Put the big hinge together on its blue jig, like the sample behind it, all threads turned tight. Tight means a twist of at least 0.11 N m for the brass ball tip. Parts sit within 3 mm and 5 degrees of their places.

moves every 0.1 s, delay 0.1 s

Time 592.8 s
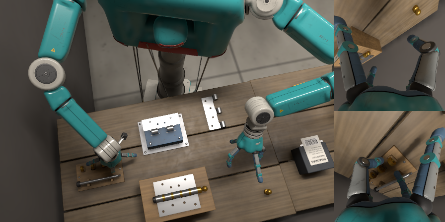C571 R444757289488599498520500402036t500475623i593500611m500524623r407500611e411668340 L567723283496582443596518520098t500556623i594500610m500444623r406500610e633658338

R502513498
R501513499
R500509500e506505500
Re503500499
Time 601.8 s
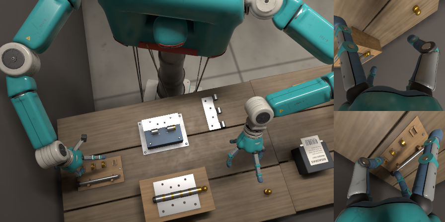C571 R416743284511599502519500402036t500475623i591500613m500525623r406500611e392662348 L567723284496582443596518520098t500556623i594500610m500444623r406500610e633658338

R494525498
R499521500
R500513501
hold
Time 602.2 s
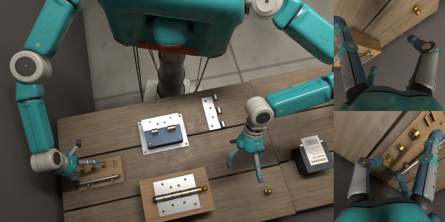C571 R411753282512599502519500402036t500475623i591500613m500525623r406500611e398670347 L567723283496582443596518520098t500556623i594500610m500444623r406500610e633658338

R500499501500500500500
hold
hold
hold
R502505500
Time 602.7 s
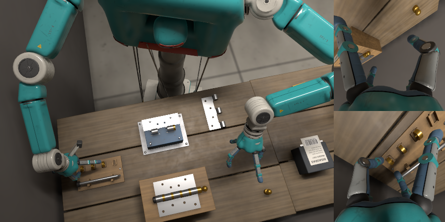C571 R411755282512599502519500402036t500475623i591500613m500525623r406500611e399671347 L567723283496582443596518520098t500556623i594500610m500444623r406500610e633658338

R503511499500499500500
R504513499
R502512499
R501510500
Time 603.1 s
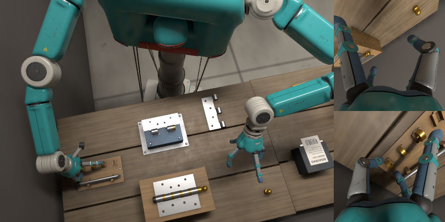C571 R412759281512599503520500402036t500475623i591500613m500525623r406500611e403674346 L567723283496582443596518520098t500556623i594500610m500444623r406500610e633658338

R501508501
R500504501
hold
R500498501
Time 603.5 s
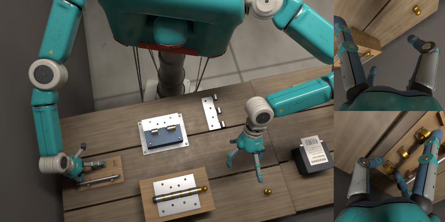C571 R412763281512599502520500402036t500475623i591500613m500525623r406500611e407678345 L567723283496582443596518520098t500556623i594500610m500444623r406500610e633658338

hold
hold
Rt500505500i506500495m500496500r497500498
Rt500512500m500488500
Rt500504498i504500496m500495498
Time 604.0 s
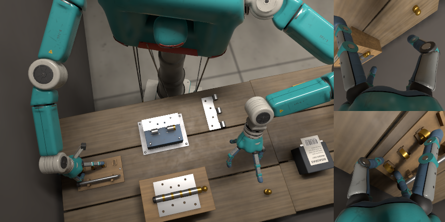C571 R413763281512599502520500402035t500476623i591500613m500524623r406500610e407677345 L567723283496582443596518520098t500556623i594500610m500444623r406500610e633658338

Rt500503500i502500498m500497500
Rt500502499m500498499
Rt500506499i500500501m500493498r501500501
Rt500509496i495500504m500488495r505500504
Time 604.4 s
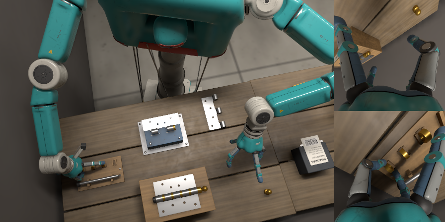C571 R413763281512599502520500402022t500483623i595500609m500519623r404500609e407677345 L567723283496582443596518520098t500556623i594500610m500444623r406500610e633658338

Rt500509496m500486494
Ri493500506r505500504
Ri496500503r505500504
R500497501i498500502r505500504
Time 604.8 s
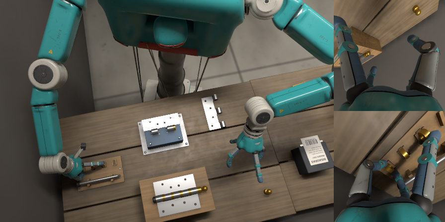C571 R413763281512599502520500402018t500485623i588500615m500516622r408500612e407677345 L567723283496582443596518520098t500556623i594500610m500444623r406500610e633658338

R500489501i498500501r506500504
R500478501t500509496i498500501r506500504
R501466501r506500504e478475501
R503460502r506500503e477470502
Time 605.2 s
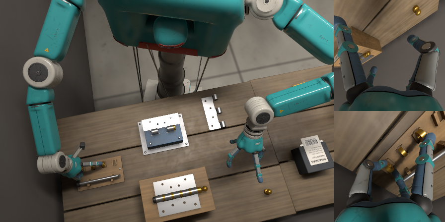C571 R412758281512599502520500402018t500485623i583500619m500516623r415500617e402674346 L567723283496582443596518520098t500556623i594500610m500444623r406500610e633658338

R513460506
R525466512
R536478517r504500502
R544491521
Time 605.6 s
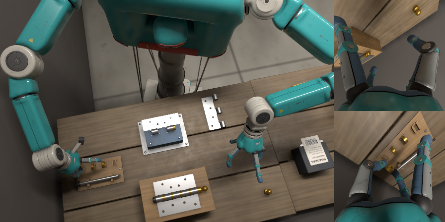C571 R418742284512599502520500402018t500485623i581500620m500516623r421500620e393662348 L567723283496582443596518520098t500556623i594500610m500444623r406500610e633658338

R548497523
R549498523e507494494
R549499523
R549499524
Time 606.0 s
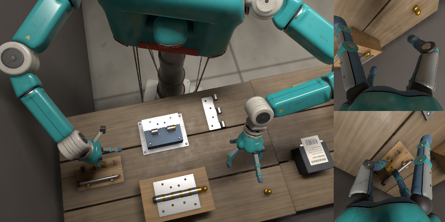C571 R438740293511599503520500402018t500485623i581500620m500516623r424500622e393659347 L567723283496582443596518520098t500556623i594500610m500444623r406500610e633658338

R548499524
R548499523
R548499523501500499500
R549498523e525501489
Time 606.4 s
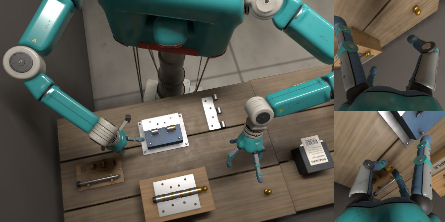C571 R459740304511599503520501402018t500485623i581500620m500516623r424500622e400659343 L567723283496582443596518520098t500556623i594500610m500444623r406500610e633658338

R549498523e528500489
R547499523
R542499521
R536499518
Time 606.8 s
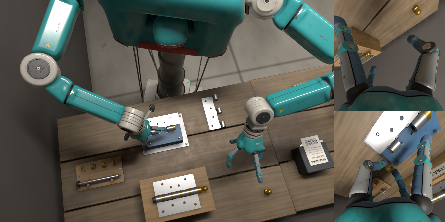C571 R480740313512599504520501402018t500485623i581500620m500516623r424500622e412660338 L567723283496582443596518520098t500556623i594500610m500444623r406500610e633658338

R524503512
R511508506
R503506503
R500501501500501499500
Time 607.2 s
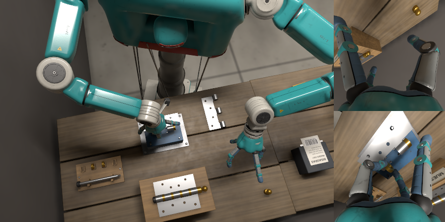C571 R491742319512599504520502402018t500485623i581500620m500516623r424500622e420663337 L567723284496582443596518520098t500556623i594500610m500444623r406500610e633658338

hold
R500498501500500500500
hold
hold
R500499500
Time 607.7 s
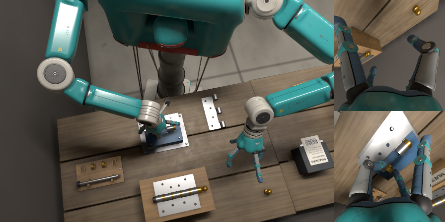C571 R491743319512599504520502402018t500485623i581500620m500516623r424500622e420663337 L567723283496582443596518520098t500556623i594500610m500444623r406500610e633658338

hold
R501499501
R501502501499500501500
R501505500
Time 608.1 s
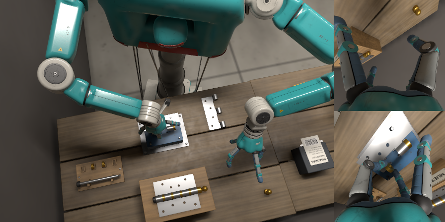C571 R491743319512599504520501402018t500485623i581500620m500516623r424500622e420663337 L567723283496582443596518520098t500556623i594500610m500444623r406500610e633658338

R501508500499499501500
R501510500
R500510501
R499508501
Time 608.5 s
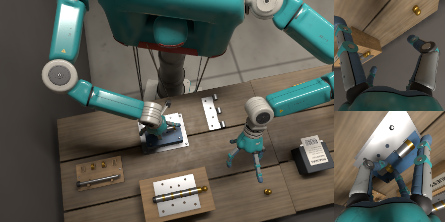C571 R492747318511599503520501402018t500485623i581500620m500516623r424500622e422666337 L567723283496582443596518520098t500556623i594500610m500444623r406500610e633658338

R499504501
R499501501
R499500501
R499500500
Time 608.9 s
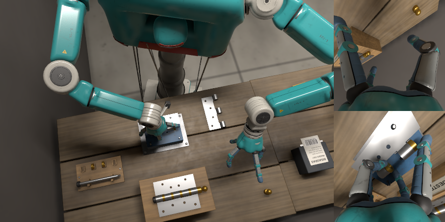C571 R491750318511599503520501402018t500485623i581500620m500516623r424500622e422667337 L567723283496582443596518520098t500556623i594500610m500444623r406500610e633658338

R499500500
R500500501
R500500501
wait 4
Rt500504498i502500499m500494497
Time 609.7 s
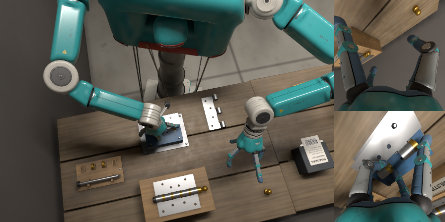C571 R491750318511599503520500402018t500485623i581500620m500517623r424500622e422668337 L567723284496582443596518520098t500556623i594500610m500444623r406500610e633658338

Rt500499500i501500500m500499500
Rt500498500m500501500
Rt500497500m500503500
Rt500497500i499500500m500504500
Rt500493500i504500497m500507500r494500497
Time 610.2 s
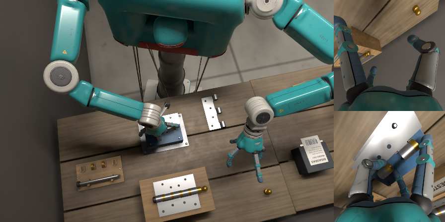C571 R491750318511599503520501402025t500481623i581500620m500519623r424500622e422668337 L567723283496582443596518520098t500556623i594500610m500444623r406500610e633658338

Ri510500493m500505500r488500493
Rt500494500i511500492r487500492
Rt500498500i511500492r489500493
Rr491500493
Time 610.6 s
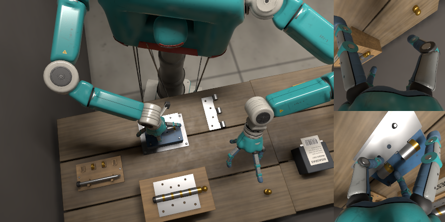C571 R491750318511599503520501402036t500475623i589500614m500524623r413500616e422668337 L567723283496582443596518520098t500556623i594500610m500444623r406500610e633658338

R500493501i505500496r493500494e500493498
R500483501r495500496
R492477496
R479478488500501501500
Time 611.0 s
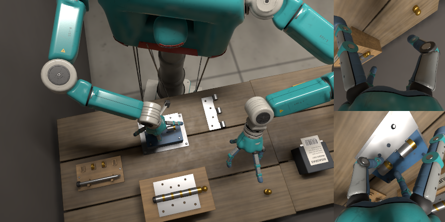C571 R491746318511599503521500402036t500475623i596500609m500524623r404500609e422665337 L567723283496582443596518520098t500556623i594500610m500444623r406500610e633658338

R466485482500500502500
R458493477500500503500
R454497475499500503500
R453498475499500503500
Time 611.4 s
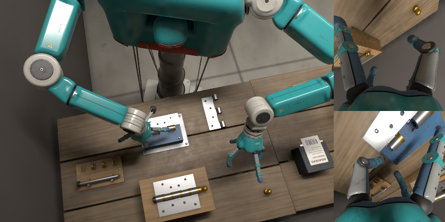C571 R475741309508600502520501402036t500475623i596500609m500524623r404500609e413660338 L567723283496582443596518520098t500556623i594500610m500444623r406500610e633658338

R453499475499500503500
R453499475499500503500e485495505
R453499474499500503500
R454498474
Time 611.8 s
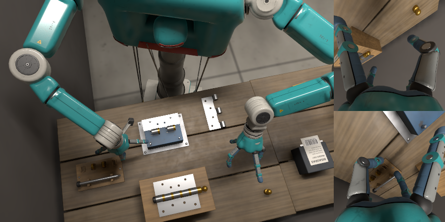C571 R454741298504600501520500402036t500475623i596500609m500524623r404500609e404658341 L567723283496582443596518520098t500556623i594500610m500444623r406500610e633658338

R457502477500500502500
R461508479499500503500
R472516485
R486524493
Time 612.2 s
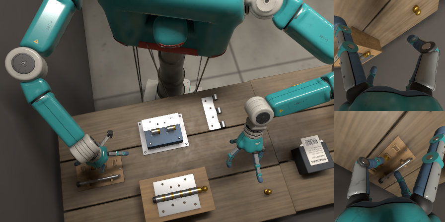C571 R436744287501600500520500402036t500475623i596500609m500524623r404500609e400659343 L567723283496582443596518520098t500556623i594500610m500444623r406500610e633658338

R496525499
R500521501500500501500
R500513501
hold
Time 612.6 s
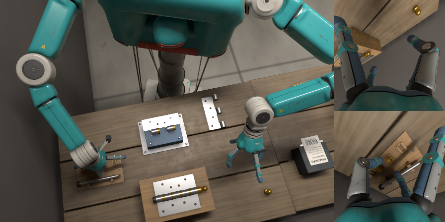C571 R434754286500600500520500402036t500475623i596500609m500524623r404500609e403667343 L567723283496582443596518520098t500556623i594500610m500444623r406500610e633658338

R500500501
hold
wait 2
R500507500
R499516500
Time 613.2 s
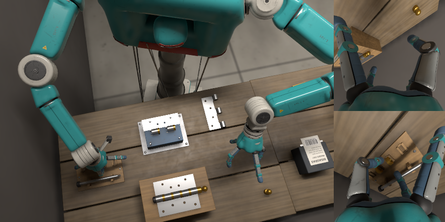C571 R434755286500600500520500402036t500475623i596500609m500524623r404500609e404668343 L567723283496582443596518520098t500556623i594500610m500444623r406500610e633658338

R500518500500501500500
R500513500e508507499
R501507501
hold
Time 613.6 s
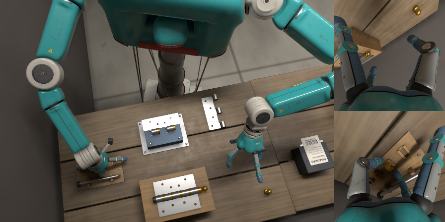C571 R434762286500600500519500402036t500475623i596500609m500524623r404500609e407673343 L567723283496582443596518520098t500556623i594500610m500444623r406500610e633658338

hold
hold
Rt500508500m500492500
Rt500512500m500489500
Rt500508500m500493500
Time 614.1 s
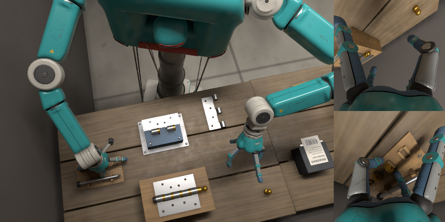C571 R434763286500600500519500402033t500477623i596500609m500523623r404500609e408673343 L567723283496582443596518520098t500556623i594500610m500444623r406500610e633658338

Rt500504498m500493497
Rt500506496i497500502m500489494r503500503
Rt500508495i494500505m500487493r506500505
Ri493500506m500489495r506500505
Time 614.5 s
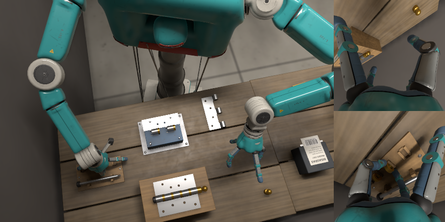C571 R434763286500600500519500402020t500483623i595500610m500516622r404500609e408673343 L567723283496582443596518520098t500556623i594500610m500444623r406500610e633658338

Ri495500504r505500504
R500493501i496500503m500489495r505500504
R500484501r505500504
R500473500
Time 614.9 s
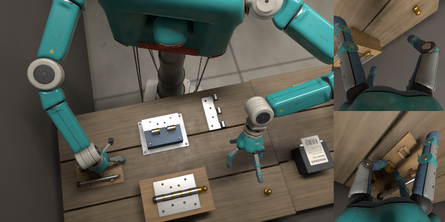C571 R434762286500600500519500402019t500484622i587500616m500516622r411500615e407672343 L567723283496582443596518520098t500556623i594500610m500444623r406500610e633658338

R501463501
R506460504
R516461509
R527471515e497479498
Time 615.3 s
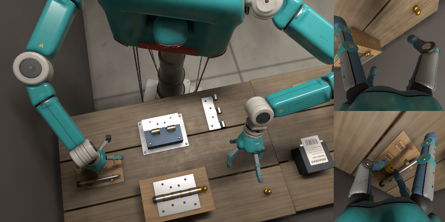C571 R435748287500600500519500402019t500484622i586500617m500516622r414500617e402663343 L567723283496582443596518520098t500556623i594500610m500444623r406500610e633658338

R538484520e506486495
R544494524e511494494
R546498525500500499500e516499492
R546499525
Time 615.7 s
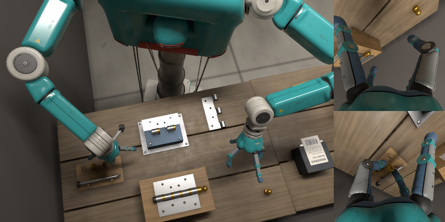C571 R450740295500600500519500402019t500484622i586500617m500516622r415500617e403657341 L567723284496582443596518520098t500556623i594500610m500444623r406500610e633658338

R546498525
R546499525501500500500
R546499524
R546499524
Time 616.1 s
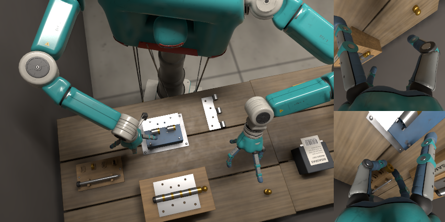C571 R470740305500600501519501402019t500484622i586500617m500516622r415500617e412658338 L567723283496582443596518520098t500556623i594500610m500444623r406500610e633658338

R546498525500500499500e530501494
R543498524
R538499521
R528501515
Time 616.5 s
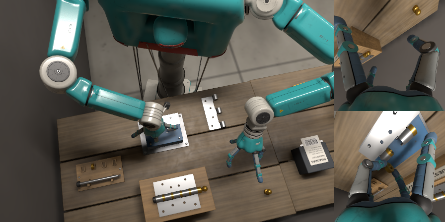C571 R492740317500600501519501402019t500484622i586500617m500516622r415500617e429660335 L567723283496582443596518520098t500556623i594500610m500444623r406500610e633658338

R516505509
R507506504
R502503502
hold
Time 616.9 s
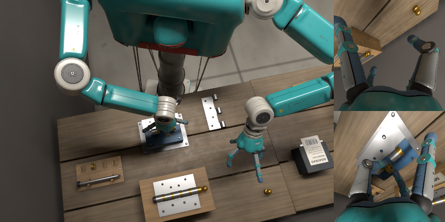C571 R498742320500600501519501402019t500484622i586500617m500516622r415500617e433661335 L567723283496582443596518520098t500556623i594500610m500444623r406500610e633658338

hold
hold
hold
R501503501500499501500
R501507500500499502500
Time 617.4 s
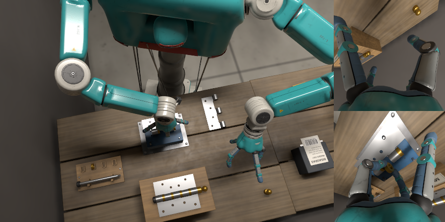C571 R498743320500600501520501402019t500484622i586500617m500516622r415500617e433662335 L567723283496582443596518520098t500556623i594500610m500444623r406500610e633658338

R501510500500500502500
R501511501
R500510501
R500507501
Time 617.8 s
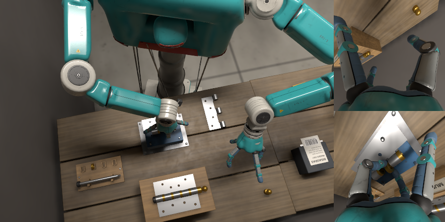C571 R499748320498600501520502402019t500484622i586500617m500516622r415500617e435665335 L567723283496582443596518520098t500556623i594500610m500444623r406500610e633658338

R501504501
R502502501
R502500501
R502500502
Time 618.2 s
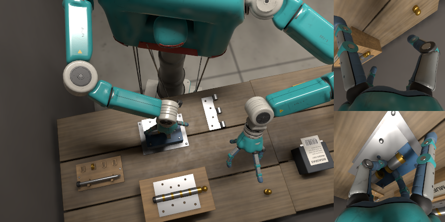C571 R499750320498600501520502402019t500484622i586500617m500516622r415500617e436666336 L567723283496582443596518520098t500556623i594500610m500444623r406500610e633658338

R502500501
R501500501
hold
hold
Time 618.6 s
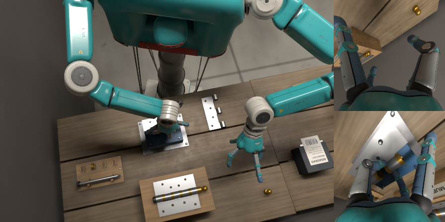C571 R500750320498600501520502402019t500484622i586500617m500516622r415500617e437667336 L567723283496582443596518520098t500556623i594500610m500444623r406500610e633658338

hold
hold
hold
Rt500503499m500494498
Rt500501500m500499500
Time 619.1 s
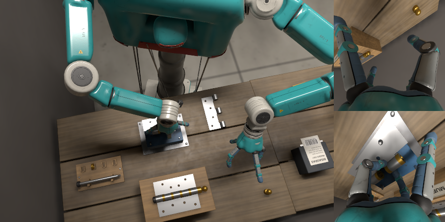C571 R500751320498600501520502402019t500484622i586500617m500516622r415500617e437667336 L567723283496582443596518520098t500556623i594500610m500444623r406500610e633658338

Rt500499500m500501500
Rt500497500m500503500
Rt500496499m500504499
Rt500495500i503500498m500506500r497500498
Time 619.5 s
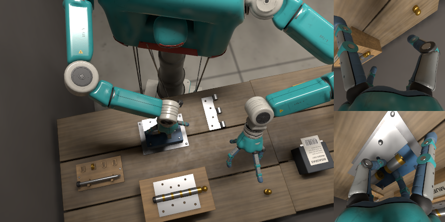C571 R500751320498600501520502402024t500481622i586500617m500519623r415500617e437667336 L567723283496582443596518520098t500556623i594500610m500444623r406500610e633658338

Rt500496500i505500496r494500496
Rt500497501i507500494r492500494
R500492501t500498501i506500495r493500495
R500480500i506500495r494500495
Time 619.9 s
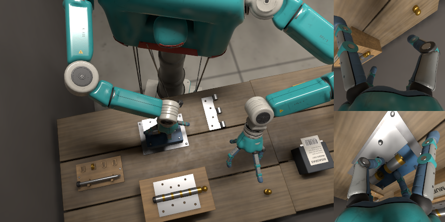C571 R500750320498600501520502402034t500477623i588500615m500524623r409500613e437667336 L567723283496582443596518520098t500556623i594500610m500444623r406500610e633658338

R488476495i505500496m500501500r497500497
R468480486500500499500i503500497r497500497e468483498
R451487478500500497500i503500497r497500497e456486501
R442494474500500497500i504500497r497500497e452492506
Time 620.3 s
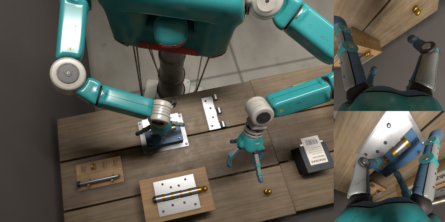C571 R490742316499600501520501402036t500476623i591500613m500524623r408500612e429661335 L567723284496582443596518520098t500556623i594500610m500444623r406500610e633658338

R439498473501500497500i504500497e453495510
R439499473501500497500
R438499473500500497500i503500497
R438499472500500497500i503500497r494500495
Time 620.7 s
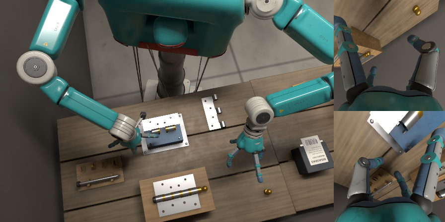C571 R464741304505600502520501402036t500476623i593500611m500525623r408500612e409658339 L567723283496582443596518520098t500556623i594500610m500444623r406500610e633658338

R438499472500500498500i503500497
R438499473500500498500r497500497
R441501475501500497500r498500498
R446506477501500497500e494508506
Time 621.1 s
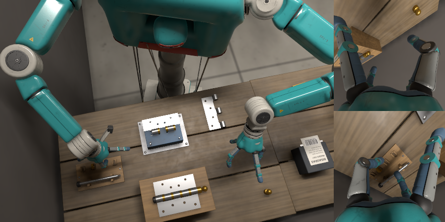C571 R437742291509600502520500402036t500476623i593500611m500525623r405500610e396659345 L567723283496582443596518520098t500556623i594500610m500444623r406500610e633658338

R460514483r498500498
R479524491r497500497
R494528497
R499524500
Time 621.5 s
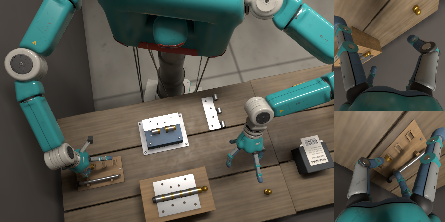C571 R423750285512599503520501402036t500476623i593500611m500525623r406500610e396665346 L567723283496582443596518520098t500556623i594500610m500444623r406500610e633658338

R500515501
hold
hold
R501498501
